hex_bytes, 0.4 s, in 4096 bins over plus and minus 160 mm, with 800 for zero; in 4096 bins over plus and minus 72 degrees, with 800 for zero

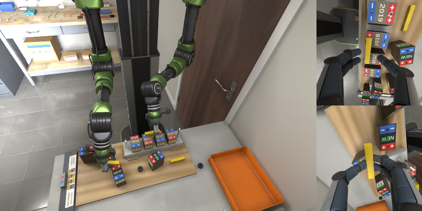R -192 730 317, 1 100 6, 1 -6 100, 9, tips 0 -12 144, 12 14 146, -12 14 146. L 6 723 508, -1 100 5, 26 5 -96, 38, tips 0 28 145, 12 -27 146, -12 -27 147. Base. Camera 901, 3 73 68, 100 -4 0

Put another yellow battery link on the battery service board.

A025C4BE77FB7F3907FFF8007EF8068007F17FD8008008007E77EC838800800800B12800800800800800800800800800800800800
